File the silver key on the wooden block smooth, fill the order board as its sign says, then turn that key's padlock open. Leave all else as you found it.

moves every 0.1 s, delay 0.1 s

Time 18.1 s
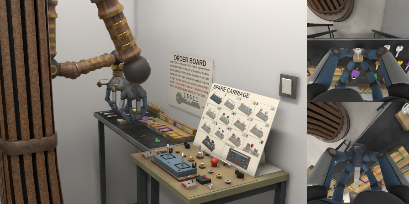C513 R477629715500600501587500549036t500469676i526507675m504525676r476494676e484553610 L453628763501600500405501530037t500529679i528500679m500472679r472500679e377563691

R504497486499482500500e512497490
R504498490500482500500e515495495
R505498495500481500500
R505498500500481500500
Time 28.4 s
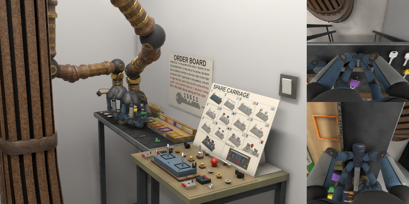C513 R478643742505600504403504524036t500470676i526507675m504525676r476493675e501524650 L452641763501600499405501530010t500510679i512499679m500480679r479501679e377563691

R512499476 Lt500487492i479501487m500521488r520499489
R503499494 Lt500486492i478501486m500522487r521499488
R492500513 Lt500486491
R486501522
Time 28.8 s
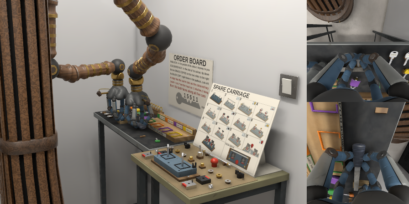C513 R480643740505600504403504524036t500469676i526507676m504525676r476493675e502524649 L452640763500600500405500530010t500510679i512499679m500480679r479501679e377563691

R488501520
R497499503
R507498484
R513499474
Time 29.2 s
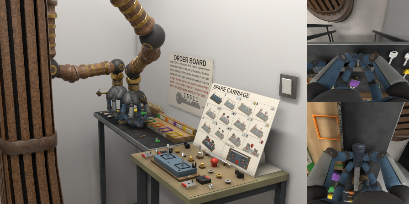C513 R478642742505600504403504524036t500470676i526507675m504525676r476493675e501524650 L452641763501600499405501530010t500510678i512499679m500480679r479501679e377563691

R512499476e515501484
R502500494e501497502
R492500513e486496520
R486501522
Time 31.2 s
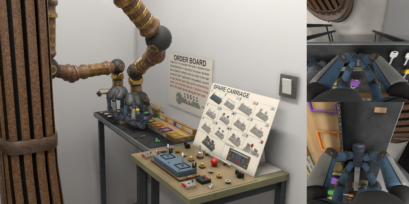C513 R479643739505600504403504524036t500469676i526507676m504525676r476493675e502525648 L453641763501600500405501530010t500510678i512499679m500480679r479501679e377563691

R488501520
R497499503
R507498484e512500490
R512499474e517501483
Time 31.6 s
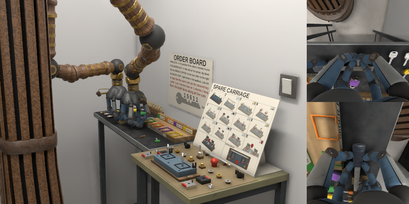C513 R477643743505600504403504524036t500470676i526507676m504525676r476493675e499524652 L452641764501600500405501530010t500510678i512499679m500480679r479500679e377562691

R512499476e514502484
R502500494e500500501
R492501512
R486500522
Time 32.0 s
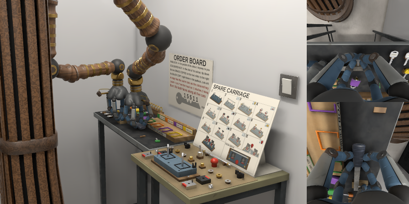C513 R479643739505600504403504524036t500469676i526507676m504525676r476493675e502525648 L453641763501600500405501530010t500510678i512499679m500480679r479501679e377563691

R488500520
R497500503 Lt500487492i480501487m500520488r520499488
R506499484 Lt500486492i478501486m500522487r522499487
R512499474
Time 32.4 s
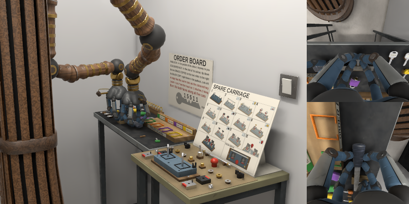C513 R477643742505600504403504524036t500470676i526507676m504525676r476493675e501525650 L452641763501600500405501530010t500510678i512499679m500480679r479500679e377563691

R512499476
R502500493
R492500512e487495520
R486500522e480493529
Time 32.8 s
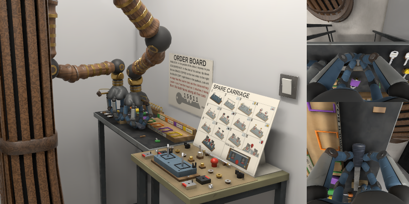C513 R479643739505600504403504524036t500469676i526507676m504525676r476493675e502525648 L453641763501600500405501530010t500510679i512499679m500480679r479501679e377563691

R488500520
R497500502
R507499485
R512499475
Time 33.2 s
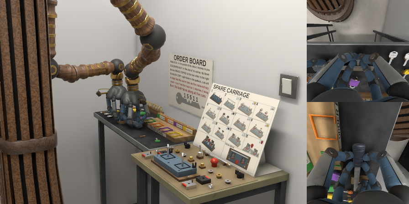C513 R476643743505600504403504524036t500470676i526507676m504525676r476493675e499524652 L452641764501600499405501530010t500510679i512499679m500480680r479500679e377563691

R512498474
R507499483
R503500493
hold
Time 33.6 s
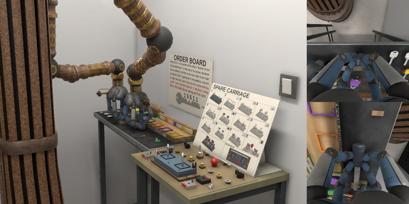C513 R480642735505600504403504524036t500470676i526507676m504525676r476493675e505526643 L453641763501600500405501530010t500510679i512499679m500480679r479500679e377563691

hold
R495500508
R490500518
R487500522e480493530
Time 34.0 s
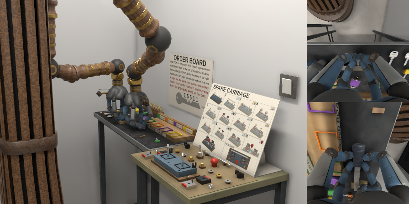C513 R479643739505600504403504524036t500469676i526507676m504525676r476493675e502526648 L452641763501600500405501530010t500510679i512499679m500480679r479501679e377563691

R488500519
R497499503
R506499485
R512499475
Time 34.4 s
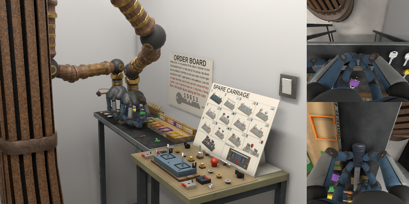C513 R477643742505600504403504524036t500470676i526507676m504525676r476493675e501525650 L452641763501600499405501530010t500510679i512499679m500480680r479500679e377563691

R512499477
R503500493
R493501512
R486501522
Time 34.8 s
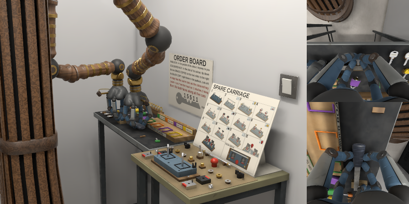C513 R479643739505600504403504524036t500469676i527507676m504525676r476493675e502525647 L452641763501600500405501530010t500510679i512499679m500480679r479501679e377563691

R487500520
R497499503
R507498485e511500491
R512499475
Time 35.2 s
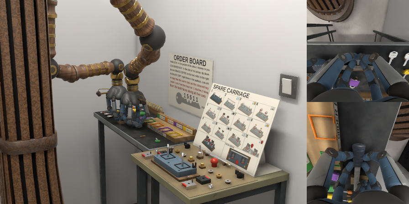C513 R477643741505600504403504524036t500470676i526507676m504525676r476493675e501525649 L452641764501600499405501530010t500510679i512499679m500480679r479501679e377563691

R512499476
R502500493
R492500512
R486501522
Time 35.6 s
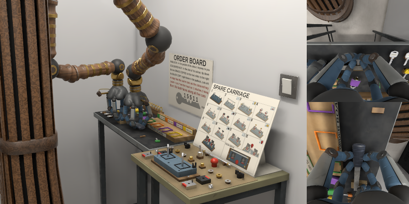C513 R479643737505600504403504524036t500469676i526507676m504525676r476493675e504526645 L453641763501600500405501530010t500510679i512499679m500480679r479501679e377563691

R488500521
R497499503
R506499485
R512499475e515501485
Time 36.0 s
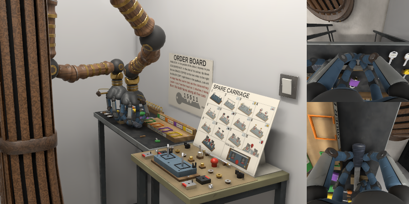C513 R476643743505600504403504524036t500470676i526507676m504525676r476493675e499525651 L452641764501600499405502530010t500510679i512499679m500480680r479501679e377563691

R511499476e514500486
R503499493
R493501512
R486501522
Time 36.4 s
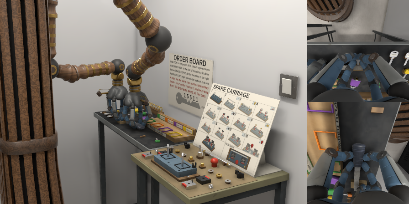C513 R478643739505600504403504524036t500469676i527507676m504525676r476493675e502525647 L453641763501600500405501530010t500510679i512499679m500480679r479501679e377563691

R487500520
R497499503
R507499485
R512499475
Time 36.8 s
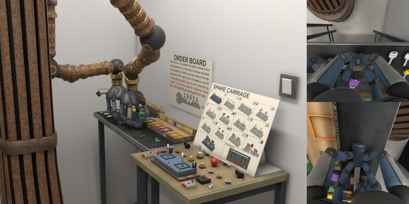C513 R476643742505600504403503524036t500470676i526507676m504525676r476493675e499525651 L452641764501600499405502530010t500510679i512499679m500480680r479501679e377563691

R511499476e514500486
R503500493
R493500513
R486500522
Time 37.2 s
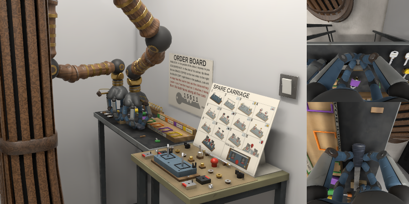C513 R478643738505600504403504524036t500469676i527507676m504525676r476493675e502525647 L453641763501600500405501530010t500510679i512499679m500480679r479501679e377563691

R487500520
R497500503
R507499485
R512499475
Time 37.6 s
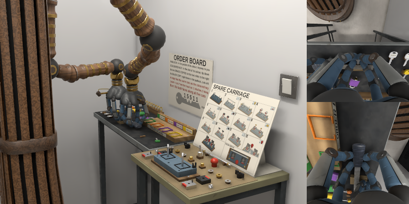C513 R476643741505600504403504524036t500470676i526507676m504525676r476493675e501526649 L452641764501600499405501530010t500510679i512499679m500480679r479501679e377563691

R511499476
R502500493
R492500513e487494521
R487500523e480492530
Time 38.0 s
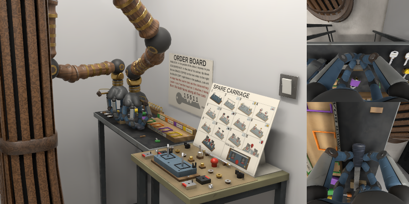C513 R477643738505600504403504524036t500469676i527507676m504525676r476493675e502526647 L453641763501600500405501530010t500510679i512499679m500480679r479501679e377562691

R488500520
R497500502
R506499485
R512498475
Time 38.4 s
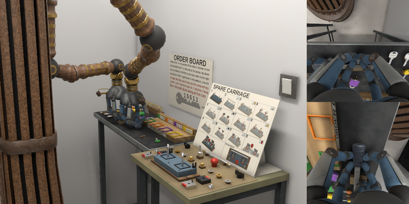C513 R476643741505600504403503524036t500470676i526507676m504525676r476493675e500525649 L452641764501600499405501530010t500510679i512499679m500480679r479500679e377562691

R512499476
R503500493
R492500513
R486500522
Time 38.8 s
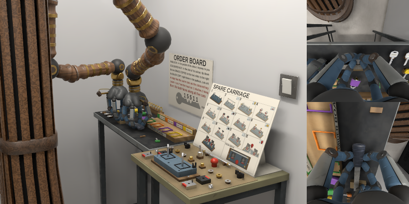C513 R477643738505600504403504524036t500469676i527507676m504525676r476493675e502526647 L453641763501600500405501530010t500510679i512499679m500480679r479501679e377562691

R487501520
R497500503e496497508
R506499485e511500492
R512499475e514501485
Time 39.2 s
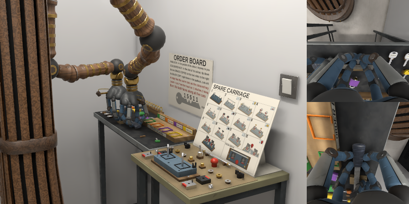C513 R475643742504600505403503524036t500470676i526507676m504525676r476493675e499525650 L452641764502600499405502530010t500510679i512499679m500480680r479500679e377562691

R512498475e513502483
R507499484e507501491
R502500493
hold
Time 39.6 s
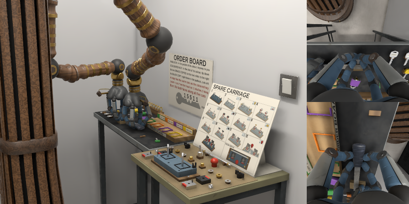C513 R479643734505600504403504524036t500470676i526507676m504525676r476493675e505526643 L453641763501600500405501530010t500510679i512499679m500480679r479500679e377563691

hold
R495500508
R490500517
R487500522
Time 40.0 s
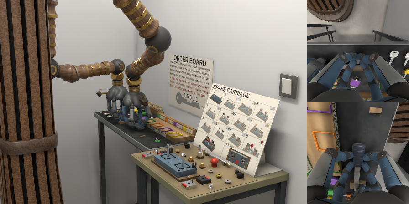C513 R477643738505600504403504524036t500469676i527507676m504525676r476493675e502526647 L452641763501600500405501530010t500510679i512499679m500480679r479501679e377563691

R488500519
R496500503
R506499485
R511499475
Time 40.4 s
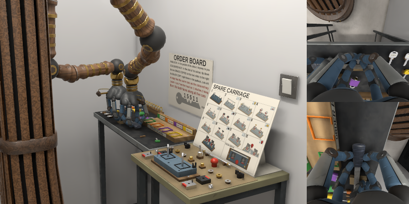C513 R475643742504600504403503524036t500470676i526507676m504525676r476493675e499526650 L452641764501600499405502530010t500510679i512499679m500480680r479501679e377563691

R511499476e514500486
R503499494
R493500513
R486501521
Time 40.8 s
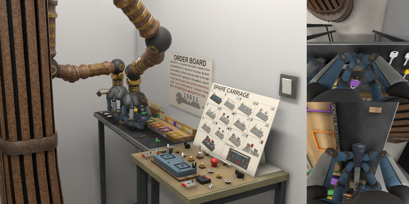C513 R477643738505600504403504524036t500470676i526507676m504525676r476493675e502526647 L453641763501600500405501530010t500510679i512499679m500480679r479501679e377563691

R488500519
R498499502
R507499485
R512499475
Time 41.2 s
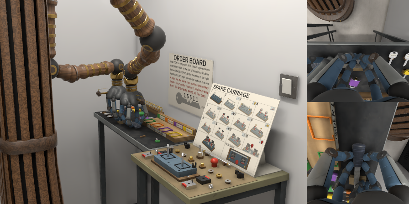C513 R475643740505600504403504524036t500470676i526507676m504525676r476493675e501526648 L452641764501600499405501530010t500510679i512499679m500480679r479501679e377563691

R511498477
R502499494
R492500513e487494522
R486501523e480492530
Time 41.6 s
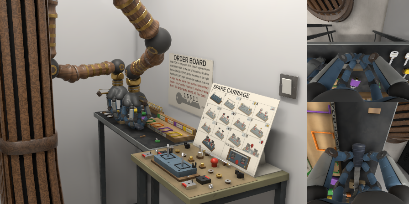C513 R477643737505600504403504524036t500469676i527507676m504525676r476493675e502526646 L453641763501600500405501530010t500510679i512499679m500480679r479501679e377562691

R487501521
R497500502 Lt500488492i480501487m500520488r520499488
R506498485 Lt500486491i478501486m500522487r522499487
R512498475
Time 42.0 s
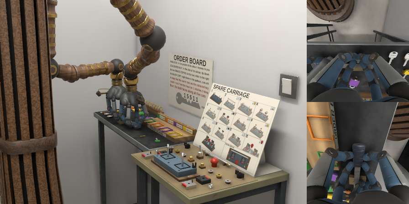C513 R475643740505600504403503524036t500470676i526507676m504525676r476493675e501526648 L452641764501600499405501530010t500510678i512499679m500480679r479501679e377562691

R511499476
R502500493
R492500513
R487500523
